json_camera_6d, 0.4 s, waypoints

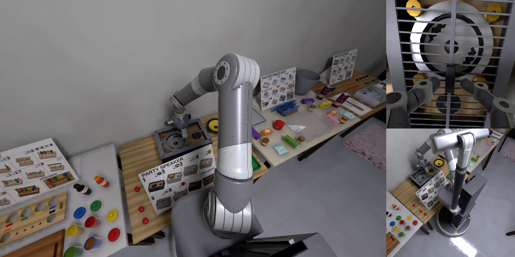R -76 30 949, 0 64 77, -37 -71 60, 34, tips 0 -30 176, 30 124 157, 0 27 178, -30 124 157. Base. Camera 940, 0 -64 -77
{"arm": {"position": [-0.076, 0.030, 0.949], "rotation": [-0.927, 0.287, -0.240, -0.374, -0.710, 0.596], "gripper": 0.034, "thumb": [0.000, -0.030, 0.176], "index": [0.030, 0.124, 0.157], "middle": [0.000, 0.027, 0.178], "ring": [-0.030, 0.124, 0.157]}, "base": [0.000, 0.000, 0.000]}

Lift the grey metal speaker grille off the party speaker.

{"arm": {"position": [-0.076, 0.039, 0.959], "rotation": [-0.928, 0.288, -0.236, -0.373, -0.716, 0.590], "gripper": 0.034, "thumb": [0.000, -0.030, 0.176], "index": [0.030, 0.124, 0.158], "middle": [0.000, 0.027, 0.178], "ring": [-0.030, 0.125, 0.158]}, "base": [0.000, 0.000, 0.000]}
